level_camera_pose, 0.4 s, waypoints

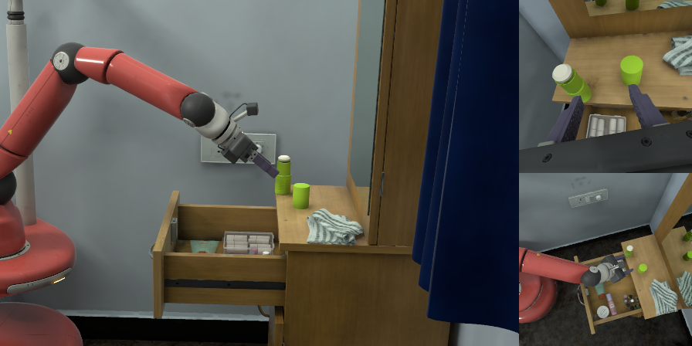R 39 511 1734, 74 64 20, 26 0 -97, 62. Camera 737, 1 29 96, 100 -3 0
R510628683574564520526500403062

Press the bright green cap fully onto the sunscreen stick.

R524637676574564520526500403062
